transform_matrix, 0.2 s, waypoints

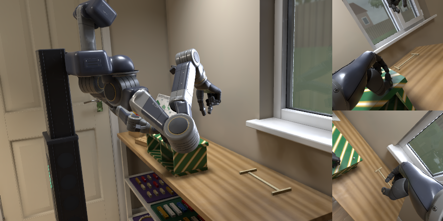R 403 -261 1092, 0 0 -100, 97 26 0, 7, tips 15 31 125, 15 62 125, 6 44 74, -10 40 66, -21 39 60. L 382 -69 917, 42 -47 -78, -68 40 -61, 0, tips 18 -37 105, 19 -54 109, 6 -44 64, -10 -42 58, -22 -41 52. Base. Camera -253 -1188 1330, 45 87 -20, 88 -47 -6
right matrix: -0.258 0.966 -0.001 0.403 0.966 0.258 0.003 -0.261 0.003 0.000 -1.000 1.092; gripper: 0.007; thumb: 0.015 0.031 0.125; index: 0.015 0.062 0.125; middle: 0.006 0.044 0.074; ring: -0.010 0.040 0.066; little: -0.021 0.039 0.060
left matrix: -0.600 -0.684 0.416 0.382 -0.785 0.403 -0.470 -0.069 0.154 -0.608 -0.779 0.917; gripper: 0.000; thumb: 0.018 -0.037 0.105; index: 0.019 -0.054 0.109; middle: 0.006 -0.044 0.064; ring: -0.010 -0.042 0.058; little: -0.022 -0.041 0.052
base: 0.000 0.000 0.000

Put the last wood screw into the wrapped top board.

right matrix: -0.258 0.966 -0.001 0.403 0.966 0.258 0.002 -0.261 0.002 -0.001 -1.000 1.091; thumb: 0.015 0.032 0.124; index: 0.016 0.062 0.125; ring: -0.010 0.040 0.067; little: -0.021 0.039 0.059
left matrix: -0.600 -0.683 0.416 0.382 -0.785 0.403 -0.470 -0.069 0.153 -0.609 -0.778 0.917; gripper: 0.007; thumb: 0.018 -0.029 0.106; index: 0.018 -0.064 0.108; middle: 0.006 -0.044 0.066; ring: -0.010 -0.042 0.060; little: -0.022 -0.041 0.054
